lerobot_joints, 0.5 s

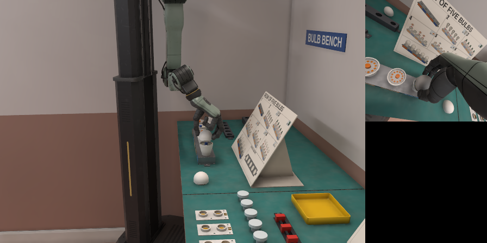R joints 63 -21 127 28 -95 -67, 269 -171 123, -14 -2 -99, 98 14 -14, 47, tips 20 22 148, 31 88 150, 8 89 150, -14 51 67. Torso joints 790. Base. Camera 643 -1572 593, -31 91 -28, 95 32 -2
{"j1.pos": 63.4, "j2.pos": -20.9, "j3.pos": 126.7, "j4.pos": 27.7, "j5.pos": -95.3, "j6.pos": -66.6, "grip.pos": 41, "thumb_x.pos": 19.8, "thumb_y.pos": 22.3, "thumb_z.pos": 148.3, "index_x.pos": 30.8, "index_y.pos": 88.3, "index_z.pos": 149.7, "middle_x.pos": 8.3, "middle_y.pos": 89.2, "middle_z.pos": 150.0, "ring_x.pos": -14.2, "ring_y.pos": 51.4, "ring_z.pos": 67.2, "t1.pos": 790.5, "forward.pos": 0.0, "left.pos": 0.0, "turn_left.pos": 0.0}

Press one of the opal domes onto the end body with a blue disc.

{"j1.pos": 63.1, "j2.pos": -21.3, "j3.pos": 122.9, "j4.pos": 27.4, "j5.pos": -91.5, "j6.pos": -68.2, "grip.pos": 27, "thumb_x.pos": 22.9, "thumb_y.pos": 53.0, "thumb_z.pos": 141.0, "index_x.pos": 29.7, "index_y.pos": 72.6, "index_z.pos": 146.8, "middle_x.pos": 7.7, "middle_y.pos": 71.8, "middle_z.pos": 144.9, "ring_x.pos": -14.2, "ring_y.pos": 51.4, "ring_z.pos": 68.2, "t1.pos": 790.5, "forward.pos": 0.0, "left.pos": 0.0, "turn_left.pos": 0.0}
